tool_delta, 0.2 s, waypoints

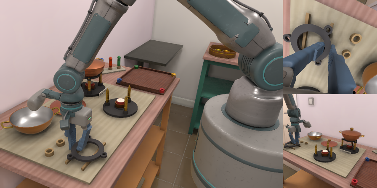R -185 520 605, -1 100 0, -95 -1 31, 17. Camera 550, 4 46 89, 100 -8 0

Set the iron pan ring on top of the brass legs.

R490500475501500490483
